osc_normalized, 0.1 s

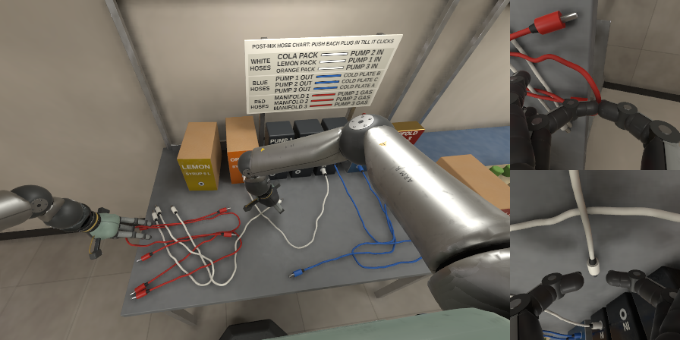R 578 -139 40, 27 -32 -91, 87 49 9, 22, tips 0 -21 129, 23 103 129, 0 19 130, -23 103 129. L 501 393 51, 17 -19 -97, 0 98 -20, 0, tips 0 11 131, 23 -78 145, 0 -3 133, -23 -78 145. Base. Camera 133 -8 741, 66 -9 -75, -13 -99 0

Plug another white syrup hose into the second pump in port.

[0.007, -0.012, -0.059, -0.001, 0.002, 0.004, 0.93, 0.000, 0.000, 0.000, 0.000, 0.000, 0.000, 0.000, 0.000, 0.000, 0.000, 0.000, 0.000, 0.000, 0.000, 0.000, 0.000, 0.000, 0.000, 1.00, 0.000, 0.000, 0.000, 0.000, 0.000, 0.000, 0.000, 0.000, 0.000, 0.000, 0.000, 0.000, 0.000, 0.000, 0.000]
